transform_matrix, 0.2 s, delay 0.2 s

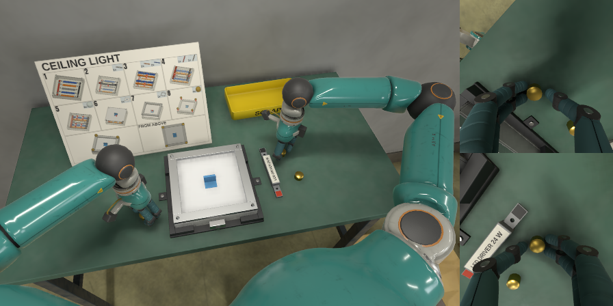R 479 -213 17, 0 -1 -100, 56 -83 0, 26, tips 0 -23 146, 12 22 147, -12 19 146. L 454 220 17, 0 0 -100, 83 55 0, 28, tips 0 23 145, 12 -22 146, -12 -22 147. Base. Camera 65 158 738, 53 -25 -81, -41 -91 1
right matrix: 0.828 0.560 0.000 0.479 0.560 -0.828 -0.005 -0.213 -0.003 0.004 -1.000 0.017; gripper: 0.026; thumb: 0.000 -0.023 0.146; index: 0.012 0.022 0.147; middle: -0.012 0.019 0.146
left matrix: -0.554 0.832 0.003 0.454 0.832 0.554 -0.003 0.220 -0.004 0.001 -1.000 0.017; gripper: 0.028; thumb: 0.000 0.023 0.145; index: 0.012 -0.022 0.146; middle: -0.012 -0.022 0.147
base: 0.000 0.000 0.000

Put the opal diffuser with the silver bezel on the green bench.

right matrix: 0.922 0.388 -0.001 0.479 0.388 -0.922 -0.005 -0.214 -0.003 0.004 -1.000 0.049; gripper: 0.033; thumb: 0.000 -0.026 0.146; index: 0.012 0.025 0.147; middle: -0.012 0.024 0.146
left matrix: -0.360 0.933 0.001 0.453 0.933 0.360 -0.002 0.219 -0.003 0.000 -1.000 0.055; gripper: 0.032; thumb: 0.000 0.025 0.145; index: 0.012 -0.025 0.146; middle: -0.012 -0.025 0.147
